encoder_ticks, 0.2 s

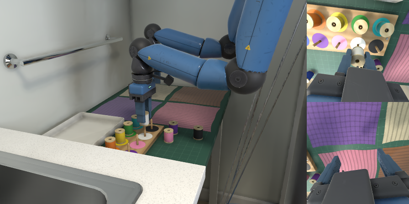R joints 1 9 98 0 -106 -1, 487 -226 112, 0 0 -100, 0 -100 0, 94. L joints -20 4 100 0 -104 9, 436 89 91, 0 0 -100, -18 -98 0, 32. Torso joints 751. Base. Camera 180 846 437, 26 -90 -35, -96 -27 -3
2065,2148,3158,2048,838,2031,94,1825,2090,3185,2049,870,2156,32,751,0,0,2048

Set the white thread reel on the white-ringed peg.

2065,2148,3158,2048,838,2031,94,1823,2090,3180,2046,874,2157,27,751,0,0,2048
